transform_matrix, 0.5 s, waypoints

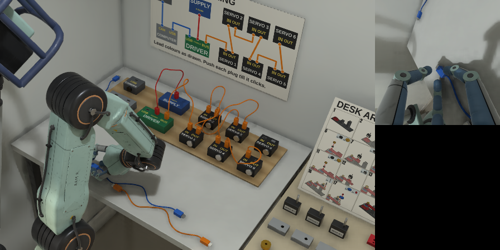R 269 150 29, -1 80 -60, 0 -60 -80, 27, tips 0 -21 147, 18 11 147, -18 11 147. Base. Camera -564 -673 1152, 66 40 -64, 56 -83 5
matrix: 1.000 -0.005 -0.013 0.269 0.008 -0.603 0.798 0.150 -0.012 -0.798 -0.603 0.029; gripper: 0.027; thumb: 0.000 -0.021 0.147; index: 0.018 0.011 0.147; middle: -0.018 0.011 0.147
base: 0.000 0.000 0.000

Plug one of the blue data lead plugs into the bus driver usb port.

matrix: 1.000 -0.005 -0.010 0.269 0.005 -0.598 0.801 0.154 -0.010 -0.801 -0.598 0.018; gripper: 0.026
